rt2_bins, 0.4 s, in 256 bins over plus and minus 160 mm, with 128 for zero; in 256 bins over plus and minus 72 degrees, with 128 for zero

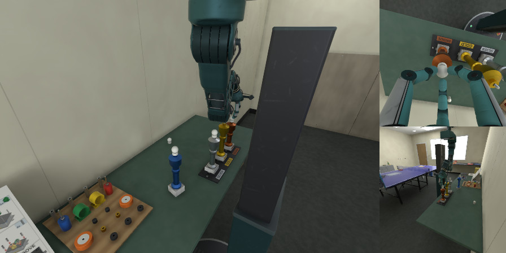R 167 -508 254, 0 1 -100, 30 95 1, 25, tips 0 -21 153, 17 10 153, -19 11 153. Base. Camera -135 461 697, 47 -75 -47, -85 -53 1

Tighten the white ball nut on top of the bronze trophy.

0 128 128 117 128 128 130 214 128 128 128 128 128 128 128 128 128 128 128 128
